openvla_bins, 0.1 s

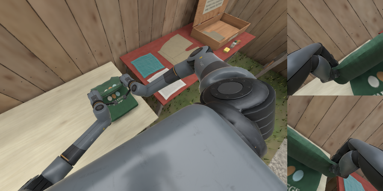R -155 -97 783, -29 9 95, -52 -85 -8, 3, tips 17 31 123, 24 51 125, 6 51 126, -13 48 121. L -320 6 724, -30 8 95, 52 85 10, 2, tips 13 -31 123, 24 -49 124, 6 -51 127, -13 -49 122. Base. Camera 1651, 0 -49 -87

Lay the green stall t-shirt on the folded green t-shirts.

132 136 131 128 128 128 1 128 128 128 128 128 128 128 128 128 128 128 128 132 136 131 128 128 128 1 128 128 128 128 128 128 128 128 128 128 128 128 128 128 128
